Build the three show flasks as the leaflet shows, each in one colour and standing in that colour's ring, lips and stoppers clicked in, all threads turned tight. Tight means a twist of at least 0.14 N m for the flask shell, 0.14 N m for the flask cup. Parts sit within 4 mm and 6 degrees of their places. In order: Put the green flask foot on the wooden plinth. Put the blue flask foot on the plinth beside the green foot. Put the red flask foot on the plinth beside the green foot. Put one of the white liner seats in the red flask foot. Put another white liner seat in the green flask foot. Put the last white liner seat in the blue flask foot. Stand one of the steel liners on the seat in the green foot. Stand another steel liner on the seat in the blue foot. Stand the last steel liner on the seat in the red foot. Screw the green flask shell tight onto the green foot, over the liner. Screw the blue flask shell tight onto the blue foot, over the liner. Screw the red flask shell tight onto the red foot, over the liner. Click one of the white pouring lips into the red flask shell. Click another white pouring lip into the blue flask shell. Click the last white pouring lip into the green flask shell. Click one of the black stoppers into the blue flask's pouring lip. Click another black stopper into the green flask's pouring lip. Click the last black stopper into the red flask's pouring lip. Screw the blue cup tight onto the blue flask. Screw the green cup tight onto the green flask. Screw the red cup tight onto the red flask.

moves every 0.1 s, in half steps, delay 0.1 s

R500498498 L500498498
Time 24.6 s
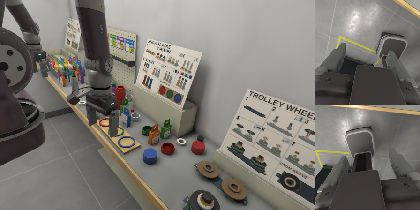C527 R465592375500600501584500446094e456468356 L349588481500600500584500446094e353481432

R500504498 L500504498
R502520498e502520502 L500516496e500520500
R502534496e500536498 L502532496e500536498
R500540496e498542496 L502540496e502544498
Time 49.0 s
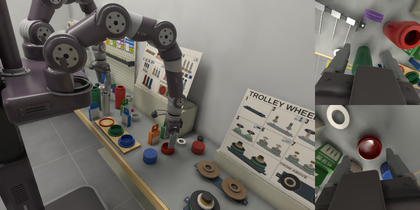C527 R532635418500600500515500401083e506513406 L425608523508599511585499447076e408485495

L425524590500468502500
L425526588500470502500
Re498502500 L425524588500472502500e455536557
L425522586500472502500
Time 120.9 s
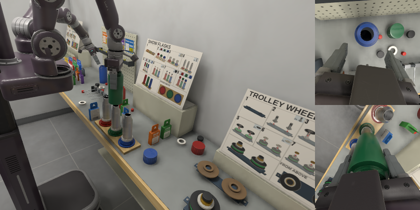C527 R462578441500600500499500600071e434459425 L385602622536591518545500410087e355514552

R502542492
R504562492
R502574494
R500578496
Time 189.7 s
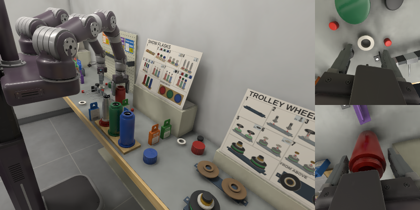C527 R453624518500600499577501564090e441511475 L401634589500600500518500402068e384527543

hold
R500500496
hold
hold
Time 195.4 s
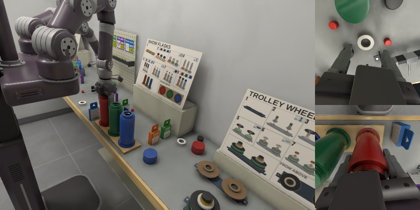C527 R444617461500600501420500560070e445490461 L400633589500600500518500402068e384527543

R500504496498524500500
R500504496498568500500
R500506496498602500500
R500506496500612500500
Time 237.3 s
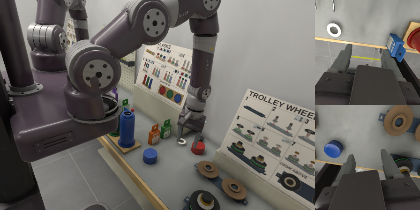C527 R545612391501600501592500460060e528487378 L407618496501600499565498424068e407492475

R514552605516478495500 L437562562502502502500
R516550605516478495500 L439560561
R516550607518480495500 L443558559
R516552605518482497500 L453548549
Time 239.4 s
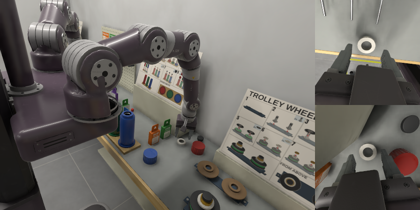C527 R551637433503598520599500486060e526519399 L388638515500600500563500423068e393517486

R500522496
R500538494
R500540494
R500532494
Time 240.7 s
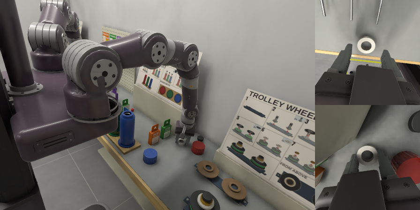C527 R551646432503598521599500486046e527527399 L388638515500600500563500423068e393517486

R498462498
R500432498
R498408496
R494396496500504500500
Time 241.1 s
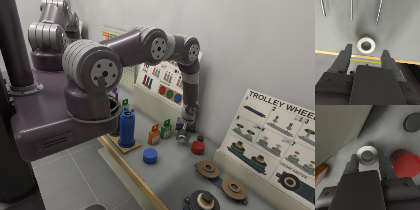C527 R551639433503598521599500486046e526520399 L388638515500600500563500423068e393517486

R486392495500510502500
R475404491498516502500
R465424490498522502500
R457440488500530500500
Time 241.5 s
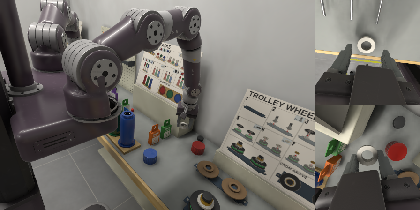C527 R549617432505598521598500479046e522500396 L388638515500600500563500423068e393517487

R451452489500534500500
R447458487498536500500
R445462485498536502500
R445464485500534502500
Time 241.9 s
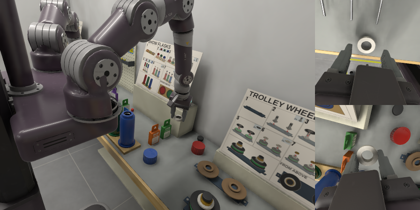C527 R539607430510598519590499457046e514488396 L388638515500600500563500423068e393517487

R449470489500524500500
R445474487
R429474486500494500500
R411472483500482500500
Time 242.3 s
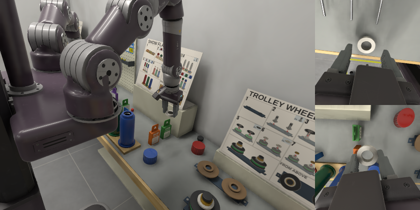C527 R528600428512598517582500442046e506480397 L388638515500600500563500423068e393517487

R399472482498476500500
R391474482498472502500
R389480482500470502500
R389486482500468502500
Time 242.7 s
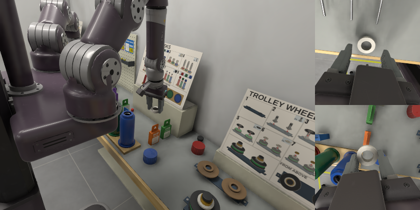C527 R508595424510598519590499456046e494472396 L388638515500600500563500423068e393517487

R389498482500466502500
R399510482500468502500
R425520486500474502500
R455522488500482502500
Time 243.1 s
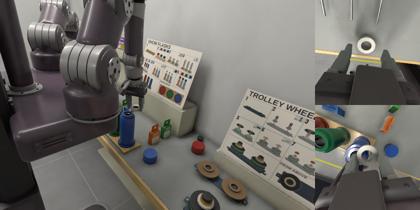C527 R486594421505598521597499477046e480470397 L388638515500600500563500423068e393517487

R480514493
hold
hold
hold
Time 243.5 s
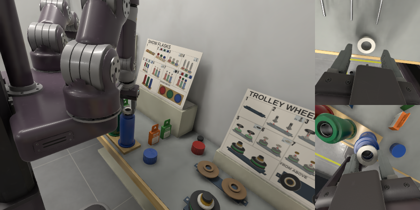C527 R479598420503598521599500485046e477472400 L388638515500600500563500423068e394517487

hold
hold
R500498500
hold
hold
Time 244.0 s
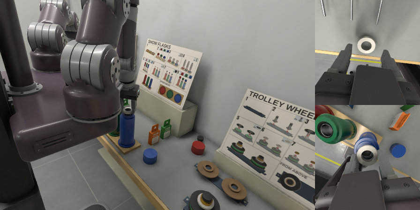C527 R479598420503598521599500485046e477472400 L388638515500600500563500423068e393517487

hold
R498500500
R496502502
R496504502500498500500
R498504500
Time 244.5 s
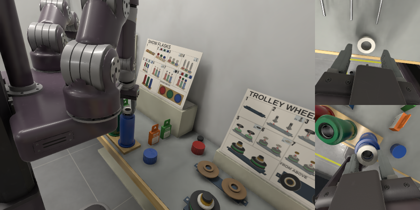C527 R479598421503598521599500485046e476473401 L388638515500600500563500423068e393517487

R498504500
R500506498
R500506496
R500506498
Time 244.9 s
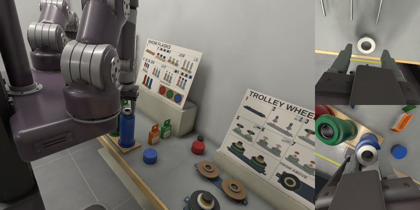C527 R479599421503598521599500486046e476474402 L388638515500600500563500423068e394517487

hold
hold
hold
R500504496 L498516498
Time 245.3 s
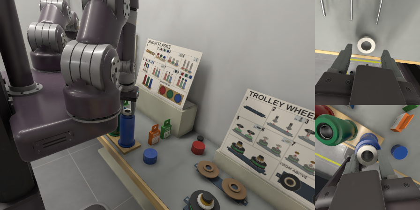C527 R479600421503598521599500486046e476475403 L388638515500600500563500423068e393517487

R500510496 L496536498
R500514498 L496542498
R500518498 L498534500500500498500
R500518496 L500520502
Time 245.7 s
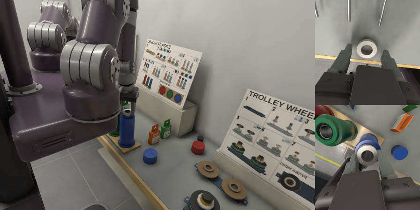C527 R479601421503598522599500486046e476475403 L388645515500600500563500423068e393523487

R500516496498500500500 L500506500
R500508496
R500502496
R500500498
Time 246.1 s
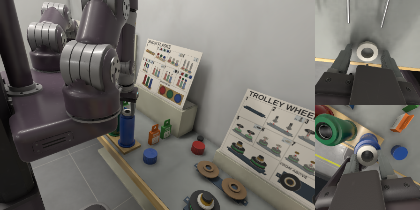C527 R479601421503598522599500486045e476476403 L387647515501600500563499423068e392526488

hold
hold
hold
R500500496500500500517 L500498498500500500468
hold
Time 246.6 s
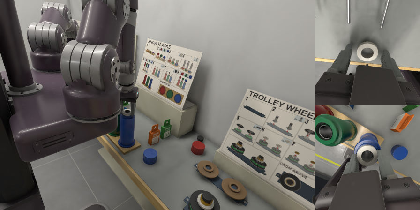C527 R479601421503598521599500486045e476476403 L388647515501600500563499423068e392525488

hold
hold
R504486496 L504484494
R510464491500504500500 L509456487
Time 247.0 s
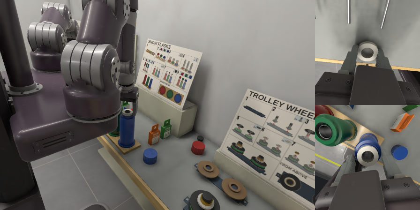C527 R479601421503598521599500486062e476476403 L388647516501600500563499423043e392525488

R525454485500510500500 L521430477500500502490
R543460474500518500500 L536416460
R564478466500526500500 L549412447
R582498461500534500500 L557414441
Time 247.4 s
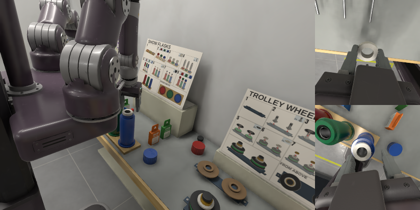C527 R484593419505598520598500479062e479469396 L392635511500600501563501423043e396512485

R594516463500538500500 L559420439
R600526466500540498500 L559422439
R603534472500540498500 L559422437
R605538478500538498500 L560424435
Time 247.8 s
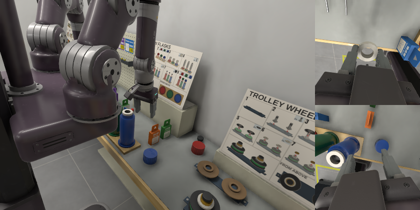C527 R502596412509598519589501454062e493470393 L404617499499600501563501423043e405494477

R607540484500534498500 L562426432
R610542494500530498500 L564430430
R606544504500526498500 L566438426
R605546516500522498500e552558495 L570444424e524470465
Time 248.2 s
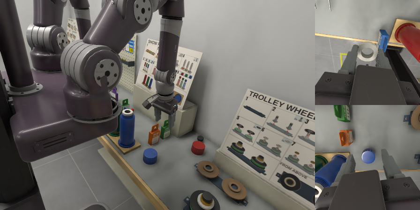C527 R525604409513598516575501434062e510479391 L417602486499600501563501423043e414479464

R604546526500516498500 L574452422
R598548535500512498500 L574462420
R594548543502508498500 L576472422
R593548549502506498500 L576484420
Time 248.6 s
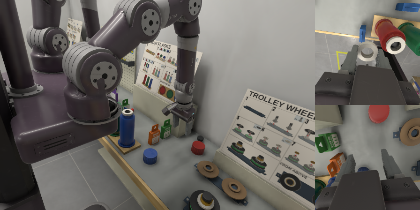C527 R546614414515598513566500425062e520492391 L432592471499600501563501423043e423468451

R587548557e523546509 L576492418e535498436
R582548566 L578498418
R576550572500498498500 L576504420498500498500
R572550578 L572516424
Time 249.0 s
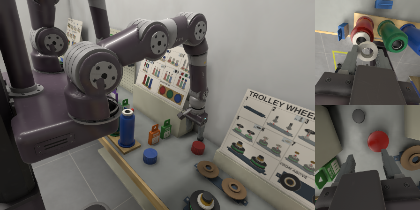C527 R564624426515598513564500423062e528508395 L448590454499600501563501423043e432467439

R560546571502496498500 L559528439
R545538558 L538536460
R526522539 L517530479
R509508520 L503516490
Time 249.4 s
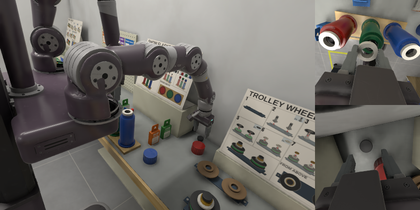C527 R578634440515598512566500425062e529531398 L461596442499600500563501423043e443472433

hold
hold
hold
hold
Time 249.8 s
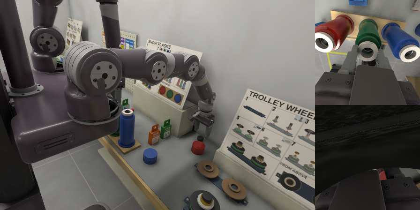C527 R579635442515598513566500425062e529536399 L461598441500600500563500423043e444473433

hold
L498500500
hold
hold
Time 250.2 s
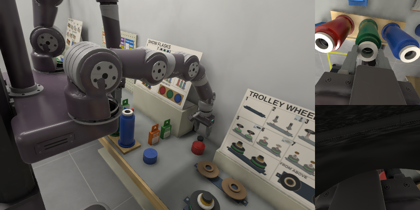C527 R579635443516598513566500425062e529536399 L461598441500600500563500423043e445473433

hold
L500502498
L502506496
L500508496
L498508498
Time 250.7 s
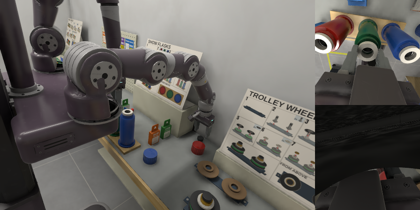C527 R579635443516598513566500425062e529536399 L462599441500600500563500423043e445474434

L498508500
L498506500
hold
L498500498
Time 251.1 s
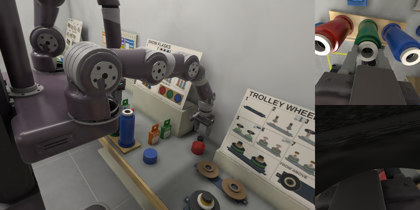C527 R579635443516598513566500425062e529536399 L462601441500600500563500423043e447476434

hold
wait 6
R498518496500500500494 L496506498
R500538496 L496512498
R500544496 L496514498
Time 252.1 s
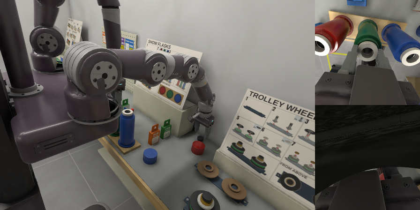C527 R579637442515598513566500425056e529537398 L462601441501600500563500423043e447476434

R500538496 L496518498
R500522498 L496518498500500502500
hold
L494510500
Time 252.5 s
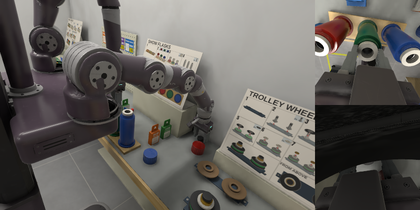C527 R579644442515598513566500425056e528547397 L462602440501600500564500423043e447476434

L494504500
L496502500
hold
hold
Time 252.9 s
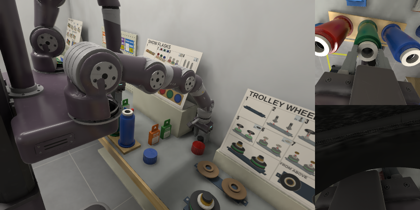C527 R580644442515598513566500425056e528548397 L462602441501600500564499423043e447476434

hold
hold
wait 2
R496498498
hold
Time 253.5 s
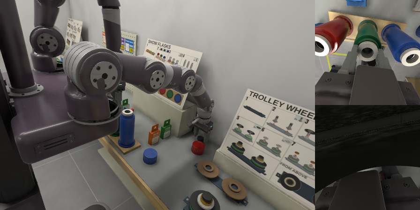C527 R579644442516598513566500425056e528547397 L462602441501600500564499423043e447476434

hold
hold
L498498500500500500500
hold
hold
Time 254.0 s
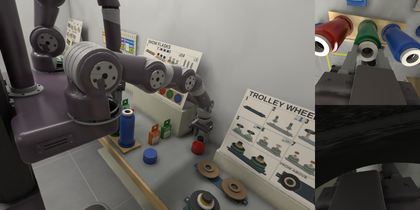C527 R579644442515598513566500425056e528547397 L462601441501600500564499423043e447476434

hold
R498498498502500500468 L498500498500500500519
hold
hold
hold
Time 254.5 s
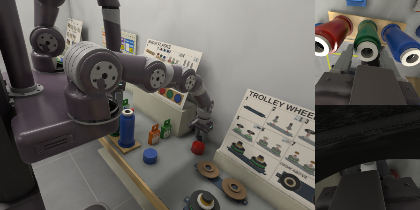C527 R579644442515598514566500425034e528546397 L462602441501600500564499423062e447476434

R498488498 L496490502
R494464494 L492472508500500502500
R487440485 L487458523
R474424469498502500500 L478456545502498500500
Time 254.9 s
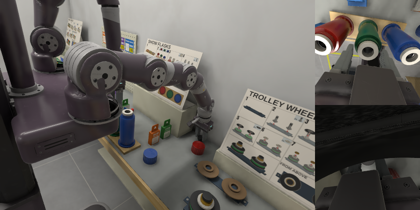C527 R579642442516598514566500425034e529542398 L461599441500600500563500423062e445474434

R459420452 L472458568
R447424441498504500500 L468466582500498500500
R438434435 L467470588500496502500
R432442434 L467474588
